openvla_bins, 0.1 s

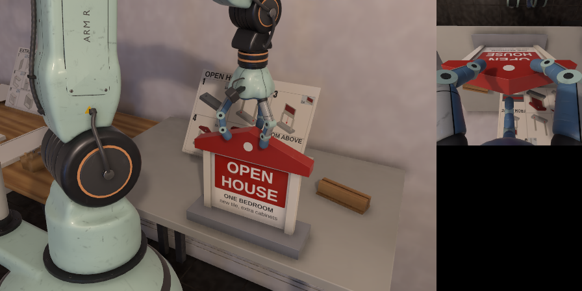R 68 -27 761, 0 89 46, -52 -39 76, 84, tips 0 -49 147, 41 22 147, -48 28 147. Base. Camera 595, 0 -89 -46

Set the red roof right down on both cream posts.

128 117 123 128 128 128 164 128 127 128 129 129 128 128 128 128 128 128 128
